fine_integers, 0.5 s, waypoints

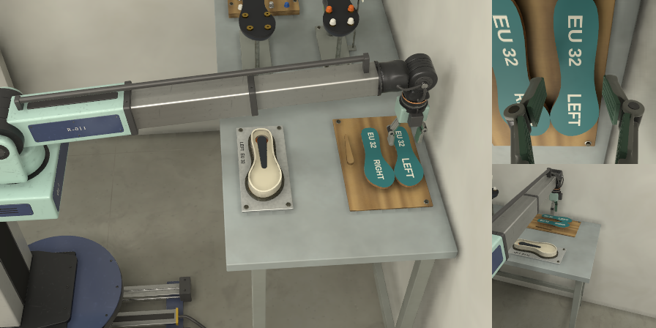R 1048 18 862, 0 0 -100, 100 4 0, 60. Base. Camera 589 -1201 2212, 2 65 -76, 100 -6 -2
104819,1839,86168,-21701,-22659,33,6050,0,0,0

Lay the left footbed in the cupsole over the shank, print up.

105426,1953,85796,-21673,-22704,16,6050,-8,-1,0
